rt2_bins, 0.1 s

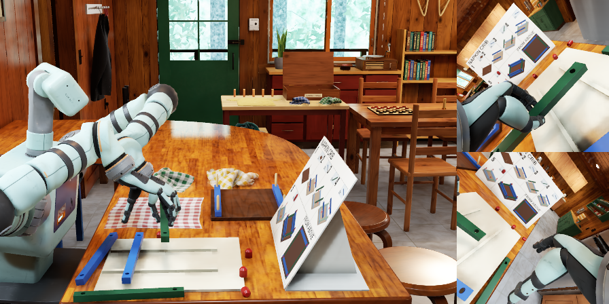R 384 -267 1180, -1 -2 -100, 100 -1 -1, 81, tips 13 -10 103, 18 89 104, 3 90 105. L 386 -45 1099, 0 -1 -100, -100 -9 0, 15, tips 13 -26 104, 18 -54 105, 3 -53 105. Base. Camera 591 -1436 1626, -3 97 -24, 100 3 0

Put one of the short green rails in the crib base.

0 128 128 128 128 128 128 0 128 128 128 128 128 128 128 128 128 133 142 132 128 128 131 254 128 128 128 128 128 128 128 128 128 128 128 128
